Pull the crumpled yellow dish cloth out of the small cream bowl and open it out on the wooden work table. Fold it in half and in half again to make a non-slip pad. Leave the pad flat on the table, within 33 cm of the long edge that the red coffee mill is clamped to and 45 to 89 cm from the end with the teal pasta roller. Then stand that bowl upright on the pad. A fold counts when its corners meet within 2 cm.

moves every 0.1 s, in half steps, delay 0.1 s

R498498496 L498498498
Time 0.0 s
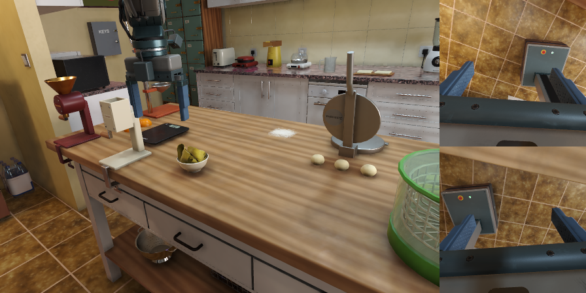C522 R464540402500600500592500461110e476464314 L274523493500600500592500461110e226408444

R498498498
R492498503502504504500
R485500510507508507500
R474502519514514515500
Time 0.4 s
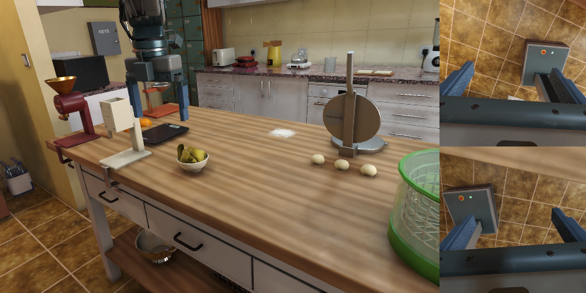C522 R464541402499600500592501461110e476463315 L274522493500600500592500461110e226408444

R463504530518522522500
R454504541523530530500
R445500554528538537500
R436494567531546547500
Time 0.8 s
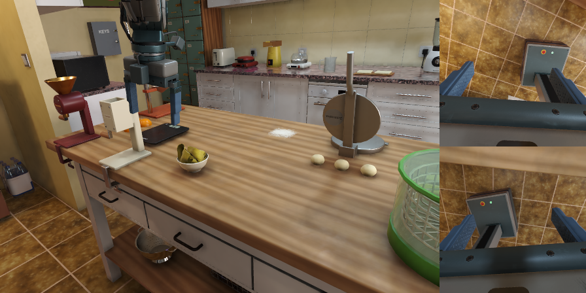C522 R458542407487599511585517450110e476468313 L274522493500600500592500461110e226408444

R429484578534552555500
R431472587535560565500
R433458595536568575500
R444440602535576585500
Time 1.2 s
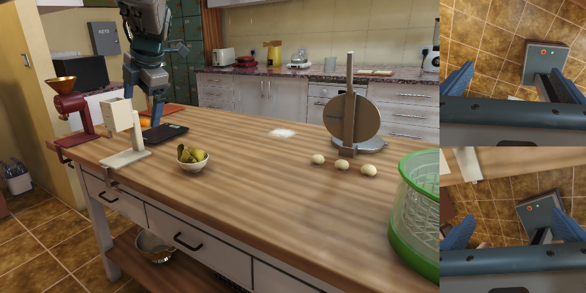C522 R447539420465587536557550435110e477474312 L274523493500600500592500461110e226408444

R458424605534582597500e499604486
R481410607531586607500e490604485
R506402602530588618500e491604491
R536398595527590628500
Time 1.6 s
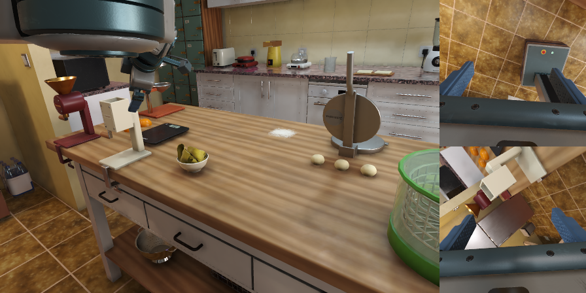C522 R441528438451553569490575435110e476487310 L274523493500600500592500461110e226408444

R567402584524590638500
R599414568521590649500
R628436549522588657500
R650468529521586663500
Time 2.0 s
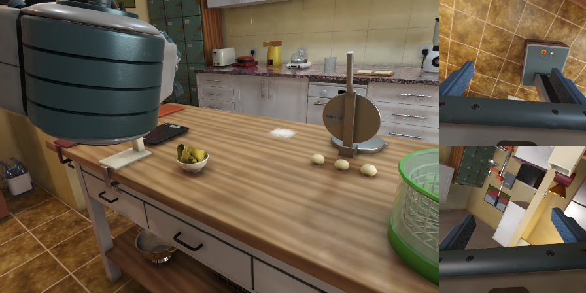C522 R452513452470510595415542469110e474504309 L274523493500600500592500461110e226408444

R662508508521586667500
R664548489521584671500
R654590470521584671500
R634630454521584669500
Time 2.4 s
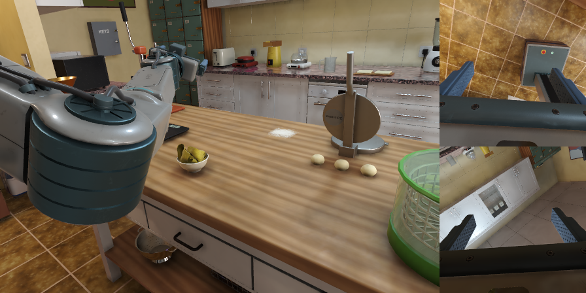C522 R478514454519493598412454514110e468522309 L274522493500600500592500461110e226408444

R607666443519584665500
R572690434516584661500
R535698434514584655500
R506688441513584647500
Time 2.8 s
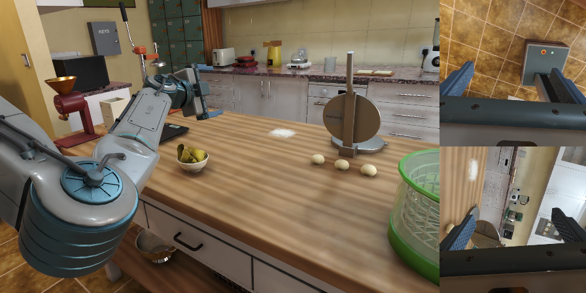C522 R496541445557521579496404529110e460539312 L274523493500600500592500461110e226408444

R486662457516584637500
R474624481517584627500
R466586505518582615500
R458554526515576603500
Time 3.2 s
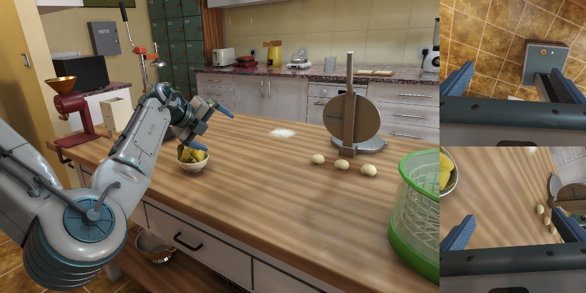C522 R494567439557562555572431503110e452553320 L274522493500600500592500461110e226408444

R450532537511568591500
R440516542506558582500
R434504543504550574500
R430494543501544566500
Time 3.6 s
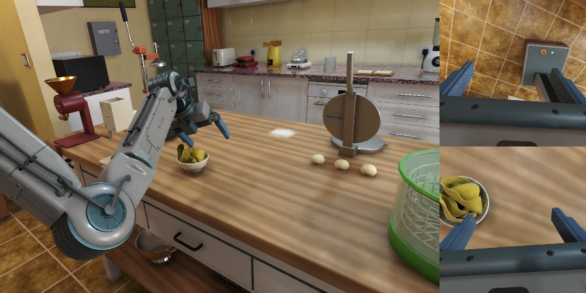C522 R486573445537583541591476467110e447561339 L274523493500600500592500461110e226408444

R432486541498536559500
R435482537495530551500
R441480532494524543500
R450480525493520535500
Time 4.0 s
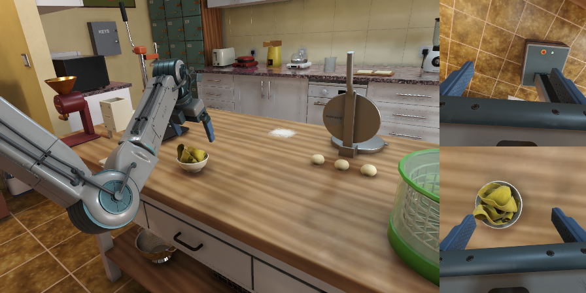C522 R476571452515593535585505448110e444563355 L274523493500600500592500461110e225408444

R458480520495514527500
R469484513496510521500
R479488506
hold
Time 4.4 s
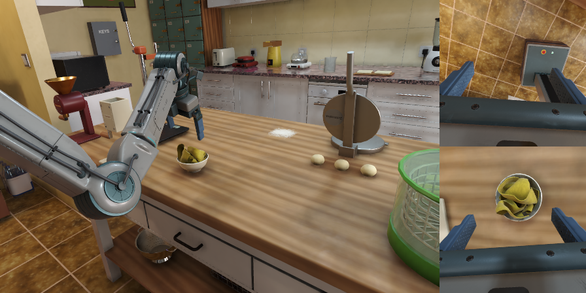C522 R469569456504595531579516441110e443563364 L274523493500600500592500461110e225408444

hold
R498496498500500502500
hold
hold
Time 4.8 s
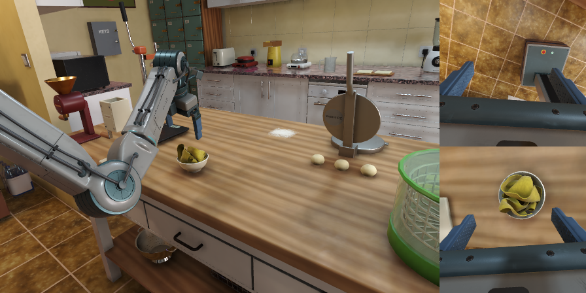C522 R468568456502595531578518441110e442563365 L274523493500600500592500461110e225408444

hold
R500498498
hold
R500496496
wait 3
R500502496497486494460
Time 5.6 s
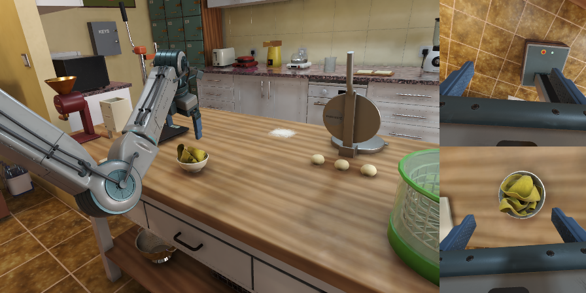C522 R468568456502595531578518441110e443563365 L274523493500600500592500461110e225408444

R499506494495472490460
R501512490492450485460
R501516488490434479460
R503520486487424475460
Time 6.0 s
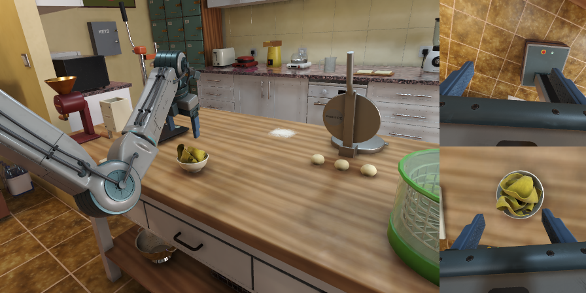C522 R468569455502596528588512455072e442563366 L274523493500600500592500461110e225408444

R503520488485420475460
R503520488485420475500
R503520488485420473500
R503520488485420473500
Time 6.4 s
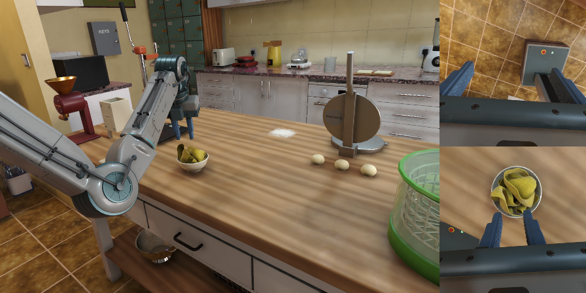C522 R469573453504597522600497497030e440564367 L274523493500600500592500461110e225408444

R503520488485418473500
R503520488485418473500
R505520487487420475500
R503526490488434481500
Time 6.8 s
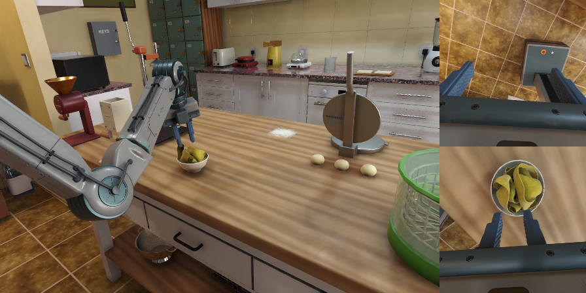C522 R469577451510598517589484542030e437566367 L274523493500600500592500461110e225408444

R503532492487448487500
R501542494488468497500
R502546496488484503500
R500548496489496507500
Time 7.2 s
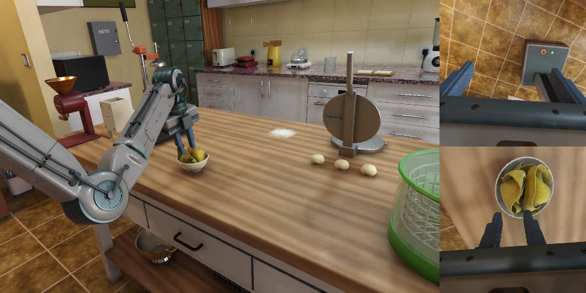C522 R470583450511598513572483567030e435568367 L274523493500600500592500461110e225408444

R500542498491500507500
R500528498
R500512498496500502500
hold
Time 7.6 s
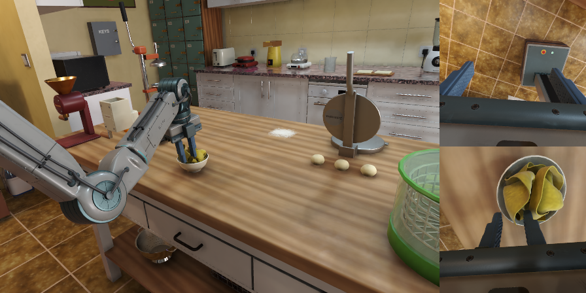C522 R470589450508599508572489568030e433569368 L274523493500600500592500461110e225408444

hold
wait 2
R502504498500500500470
R502510498
R502510498
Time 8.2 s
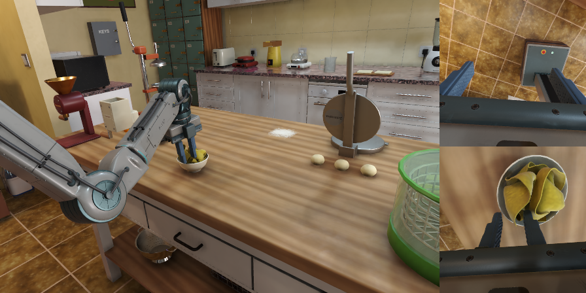C522 R470590450507599508572489568030e433569369 L274523493500600500592500461110e225408444

hold
hold
hold
hold
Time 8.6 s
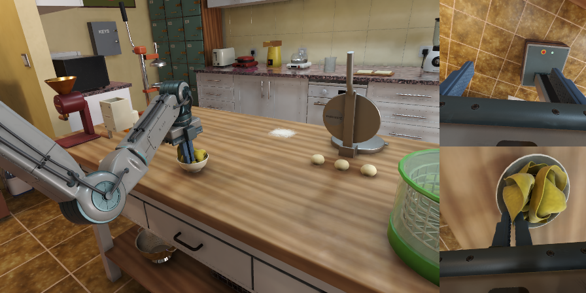C522 R470591450507599508572489568002e433569368 L274523493500600500592500461110e225408444

hold
R504482498504502502500
R510464497508504501500
R519432494514508503500
R525404491519512504500
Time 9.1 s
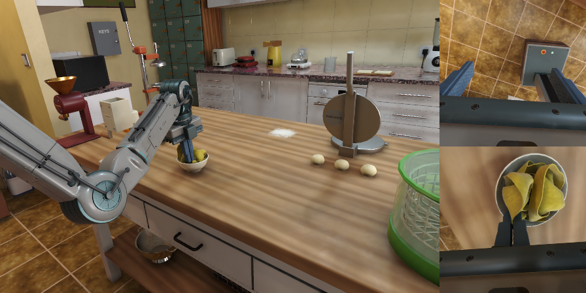C522 R471589450507599509573489567002e434568368 L274523493500600500592500461110e225408444

R535376488523516506500
R541358486527518505500
R547350485529520505500
R555350484531522505500
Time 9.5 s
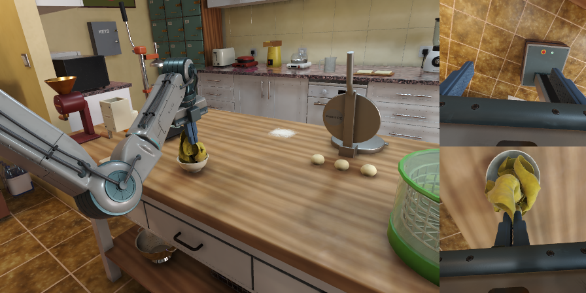C522 R476572449506598520578483560002e445561363 L274523493500600500592500461110e225408444

R572360481524522502500
R594374476518524498500
R616394470509526493500
R631412467505528489500
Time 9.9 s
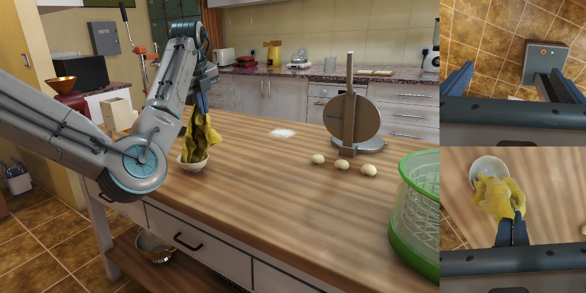C522 R487549446508594533585476547002e460547356 L274523493500600500592500461110e225408444

R639424464501528486500
R645432463498528484500
R647434463496528484500
R647436463496528484500
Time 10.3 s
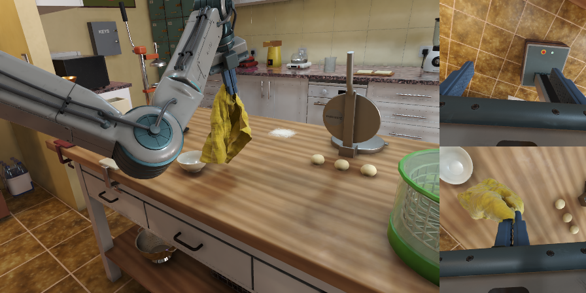C522 R509536441519593532590471533002e468536355 L274523493500600500592500461110e225408444

R647434461496528484500
R645436463496528484500
R637440464496526484500
R623446467497524486500
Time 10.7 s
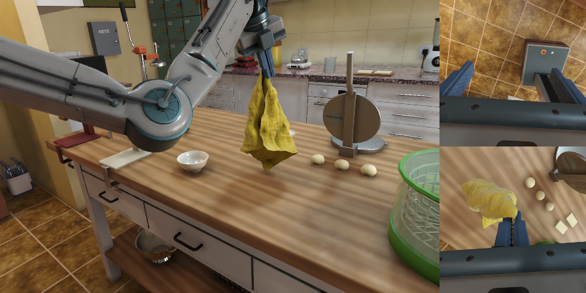C522 R534526435530592527591464520002e472526361 L274523493500600500592500461110e225408444

R596456474499520488500
R558468480499514490500
R484480484
R428488483
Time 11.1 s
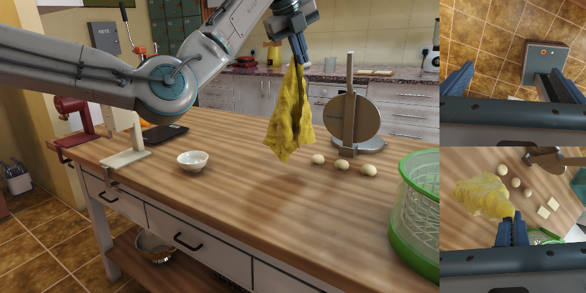C522 R551519431538590522591459509002e474519367 L274523493500600500592500461110e225408444

R459494490500502498500
R534496501
R608496511
R641500520
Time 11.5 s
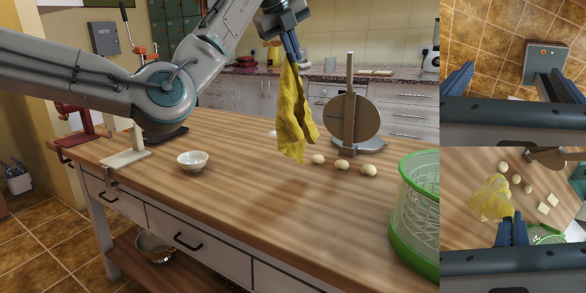C522 R547517429541589521590457508002e474521364 L274522492500600500592500461110e225408444

R588502517
R494500503
R408494487
R361492474
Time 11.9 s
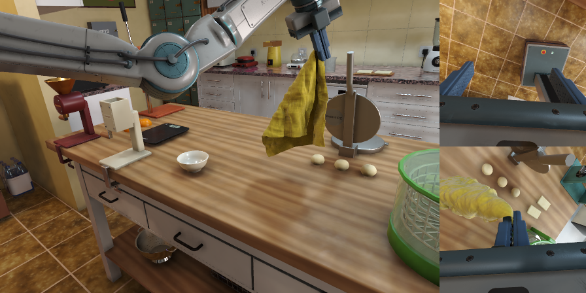C522 R563518432540589521590458508002e475511375 L275523493500600500592500461110e226408444

R371494477
R455498491 L496498496
R549500509
R619500522
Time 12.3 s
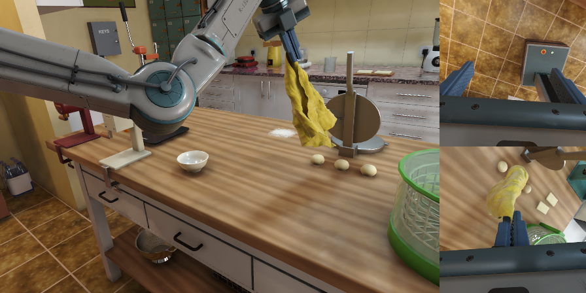C522 R545517428541589521590456508002e474522362 L274522492500600500592500462110e225408444

R639502524
R571500511 L500500500
R475494492
R422492482
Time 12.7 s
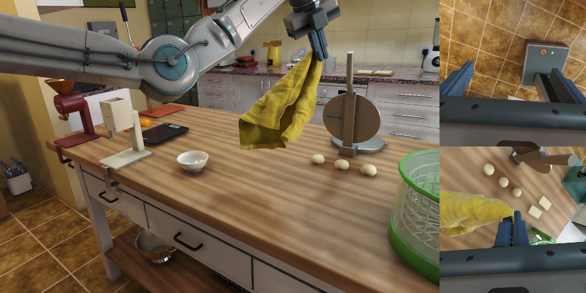C522 R564518432539590521591459508002e475510376 L275523494500600500592500461110e226408445

R430492483 L491494491
hold
hold
R498502504
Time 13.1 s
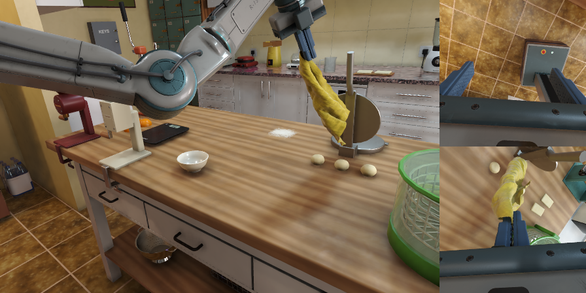C522 R554517430541589521590457508002e474517368 L274522492500600500592500462110e225408444

hold
L498498498
hold
hold
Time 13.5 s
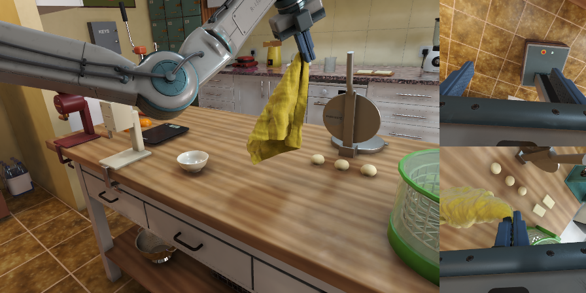C522 R554518431540589521590458508002e474517369 L275523493500600500592500461110e226408444

hold
hold
hold
L498500500
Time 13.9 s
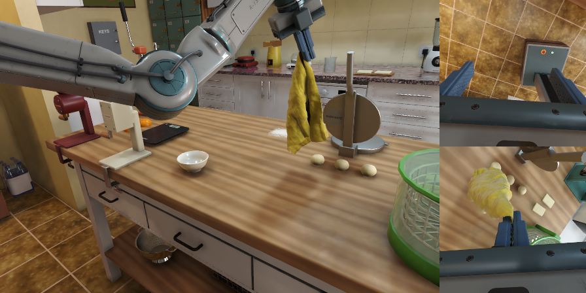C522 R554517430540589521590457508002e474517368 L274522492500600500592500461110e225408444

hold
hold
hold
hold
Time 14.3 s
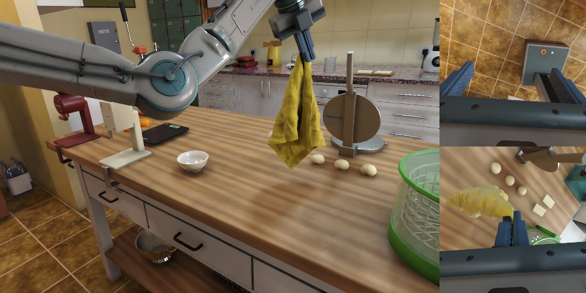C522 R554518431540589521590457508002e474517368 L274523493500600500592500461110e225408444

hold
hold
hold
hold
